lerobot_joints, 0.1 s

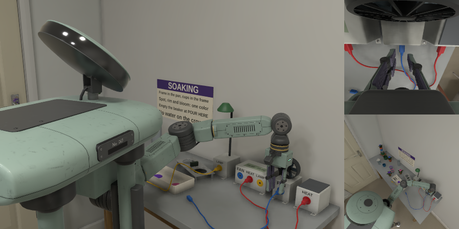R joints 7 105 85 72 78 99 120, 662 -419 69, 1 0 -100, -35 -94 0, 29. Torso joints 611. Base. Camera -497 -547 603, 88 42 -23, 44 -90 0
{"j1.pos": 6.8, "j2.pos": 105.0, "j3.pos": 84.5, "j4.pos": 71.9, "j5.pos": 78.1, "j6.pos": 99.5, "j7.pos": 120.2, "grip.pos": 24, "t1.pos": 610.8, "forward.pos": 0.0, "left.pos": 0.0, "turn_left.pos": 0.0}

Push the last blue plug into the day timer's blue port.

{"j1.pos": 0.7, "j2.pos": 106.4, "j3.pos": 82.3, "j4.pos": 80.4, "j5.pos": 75.2, "j6.pos": 99.9, "j7.pos": 110.2, "grip.pos": 24, "t1.pos": 610.7, "forward.pos": 0.1, "left.pos": 0.0, "turn_left.pos": 0.0}
